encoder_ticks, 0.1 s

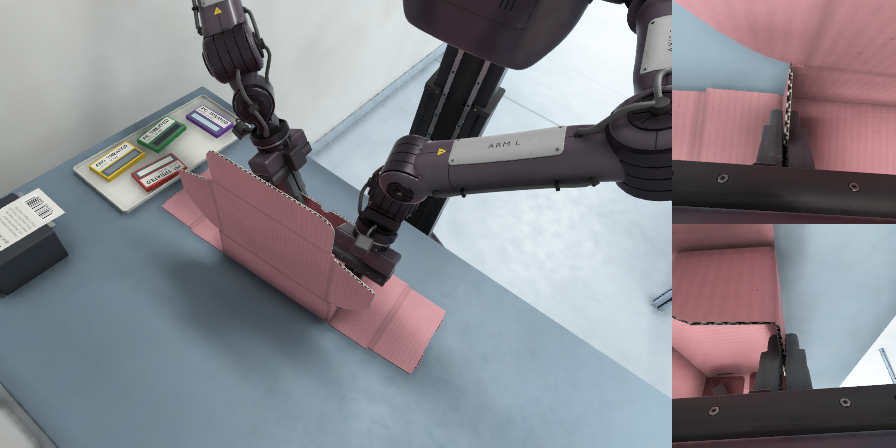R joints 66 62 -103 112 -41 0 43, 364 -137 62, -2 51 -86, -100 2 3, 3. L joints 82 13 -126 95 -46 -42 -14, 488 32 36, 53 -1 -85, -2 -100 0, 2. Torso joints 811. Base. Camera 852 140 732, -57 -23 -79, -52 84 13
2803,2753,872,3321,1587,2052,2540,3,2983,2194,620,3128,1527,1571,1893,2,811,0,0,2048

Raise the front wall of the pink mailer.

2802,2750,871,3318,1586,2053,2541,0,2972,2185,602,3133,1548,1517,1897,0,811,0,0,2048
